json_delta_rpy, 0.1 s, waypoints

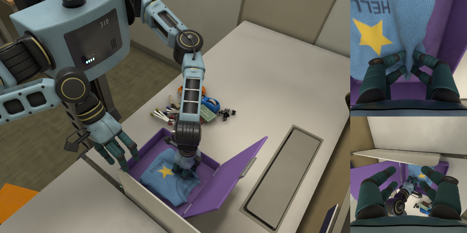R 438 -218 1011, 46 1 -89, -89 0 -46, 49, tips 19 -33 131, 19 33 131, -19 32 131, -19 -33 131. L 515 -36 776, 0 3 -100, 0 100 3, 8, tips 19 13 128, 19 -11 128, -19 -10 128, -19 10 127. Base. Camera 744 -387 1563, -40 50 -77, 78 62 0

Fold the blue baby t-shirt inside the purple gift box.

{"right": {"position": {"x": 0.0, "y": -0.3, "z": -0.7}, "thumb": {"thumb_x": 0.0, "thumb_y": -0.2, "thumb_z": 0.0}, "index": {"index_x": 0.0, "index_y": 0.4, "index_z": 0.0}, "middle": {"middle_x": 0.0, "middle_y": 0.4, "middle_z": 0.0}, "ring": {"ring_x": 0.0, "ring_y": -0.4, "ring_z": 0.0}}, "left": {"position": {"x": -0.6, "y": -3.6, "z": -2.7}, "rotation": {"roll": -0.1, "pitch": 0.0, "yaw": -0.1}, "grip": 0.00, "thumb": {"thumb_x": -0.1, "thumb_y": -22.7, "thumb_z": -12.0}, "index": {"index_x": 0.0, "index_y": 34.0, "index_z": -24.0}, "middle": {"middle_x": 0.0, "middle_y": 33.0, "middle_z": -23.0}, "ring": {"ring_x": 0.0, "ring_y": -33.0, "ring_z": -23.0}}, "base": {"forward": -0.1, "left": 0.1, "turn_left": 0.0}}
